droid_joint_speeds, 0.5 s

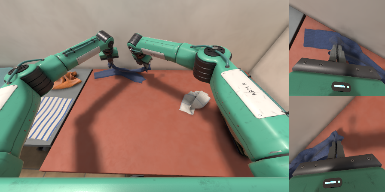R joints 92 -1 -101 49 -108 82 -91, 806 -13 921, 36 -27 -90, -59 -81 0, 4. L joints 83 24 -81 59 62 -76 53, 847 231 921, 40 11 -91, 29 -96 1, 4. Torso joints 582. Base. Head 0 48. Camera 136 1 1370, 66 0 -75, 0 -100 0

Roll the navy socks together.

[-0.10, -0.43, -0.02, -0.61, -0.01, -0.07, -0.15, 0.95, -0.05, 0.12, 0.05, -0.12, 0.04, 0.09, -0.24, 0.95, 0.000, 0.000, 0.000, 0.000, 0.00, 0.00]
